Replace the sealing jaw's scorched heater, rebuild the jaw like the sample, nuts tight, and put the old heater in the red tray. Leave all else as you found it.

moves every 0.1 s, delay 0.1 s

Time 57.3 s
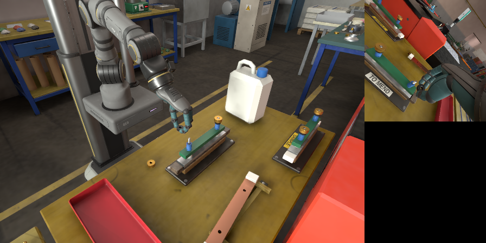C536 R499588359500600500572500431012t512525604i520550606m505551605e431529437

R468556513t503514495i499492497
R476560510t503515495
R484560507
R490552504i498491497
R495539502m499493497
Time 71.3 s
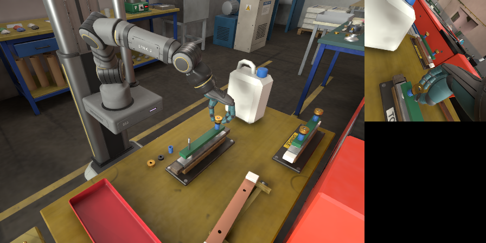C536 R532595378500600500597500477021t510516605i519550605m505549604e437541418

R517500495t503504499i501506501m500505501
R514500500t503500499i500505500m500504500
R512500503t502495500i500508500m500508501
R510500507t501489501i500512500m500513501
R505500510t501488501i500513500m500514501
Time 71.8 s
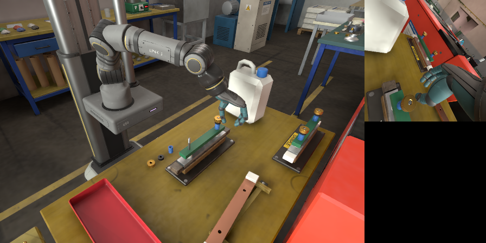C536 R540596376500600500597500477028t512518604i520560606m505558605e444545416

R500500512m500510500
R494500512t502490500
R489500510t503488500
R486500505t503485500
R485501499t500483500
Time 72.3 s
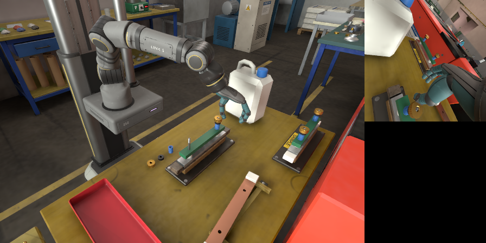C536 R539595381500600500597500477041t516517604i520571606m505570605e443543418

R486501493t496484500
R489500490t494489499
R494500488t493495499
R499500488500500500500t494499500
R503500489t498506501
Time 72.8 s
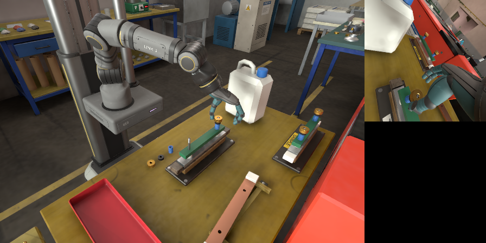C536 R535595379500600500597500477058t513499604i520571606m505570605e440542418

R506500491t500508501
R510500495t501508501
R512500498t502509500
R513500503t503509500
R512499508t505510500
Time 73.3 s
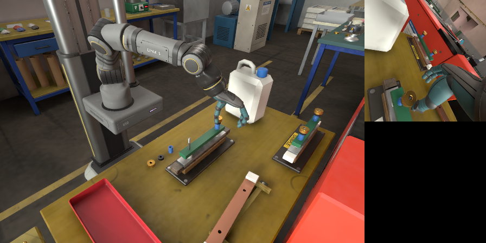C536 R538595375500600500597500477054t508504604i520571606m505570605e443545416

R507499513t507507500
R501499515
R495500514t509500501
R490500510t507495501
R487500505t505492501
